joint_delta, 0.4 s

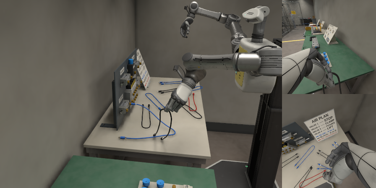R joints 78 111 -66 83 -54 91 -127, 464 -497 465, -13 74 -66, 60 -47 -64, 24, tips 15 30 134, 25 71 135, 6 70 135, -11 71 131. L joints 68 104 -69 120 -127 81 -37, 535 530 269, 56 0 -83, 0 -100 0, 0, tips 18 -40 123, 20 -58 124, 7 -49 68, -11 -47 60. Torso joints 703. Base. Camera 471 1555 759, 16 -91 -37, -99 -17 0

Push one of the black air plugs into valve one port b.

R500500500500500500500501t500499499i500500500m500501500 L527522529539540546491501t501488496i502512493m500500500r500501501 B500500500
